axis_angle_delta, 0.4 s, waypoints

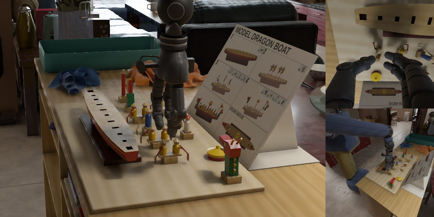R 758 -369 105, 0 4 -100, 36 93 4, 22, tips 0 -23 177, 15 22 178, -15 22 178. Camera 41 -1227 525, 60 73 -32, 78 -62 2

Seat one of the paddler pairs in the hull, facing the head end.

position: 0.0 0.0 -1.1; gripper: 2.2; thumb: 0.0 0.0 0.0; index: 0.0 0.0 0.0; middle: 0.0 0.0 0.0
